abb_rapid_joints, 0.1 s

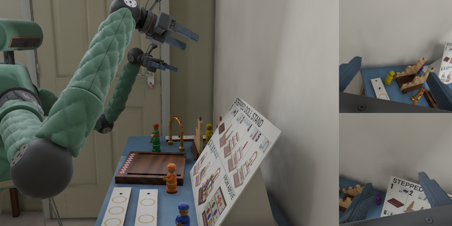R joints 44 86 4 129 -109 82 24, 578 -522 457, 91 -10 -40, 3 -95 30, 75. L joints 57 25 -25 121 -117 71 19, 750 26 324, 56 -79 -26, -79 -60 15, 110. Torso joints 452. Camera 119 -1446 468, 38 90 -22, 92 -39 -1
T_ROB_R: MoveAbsJ [44.1,85.8,4.4,129.3,-109.4,82.0,23.9], vmax, fine, tool0;
T_ROB_R: g_MoveTo 75.0;
T_ROB_L: MoveAbsJ [56.5,25.3,-24.9,120.6,-117.2,71.4,19.0], vmax, fine, tool0;
T_ROB_L: g_MoveTo 110.0;
Set_torso [452.1];

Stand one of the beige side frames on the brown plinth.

T_ROB_R: MoveAbsJ [51.3,85.2,-2.6,129.0,-109.5,82.9,24.2], vmax, fine, tool0;
T_ROB_L: MoveAbsJ [56.5,25.2,-25.0,120.5,-117.2,71.4,18.9], vmax, fine, tool0;
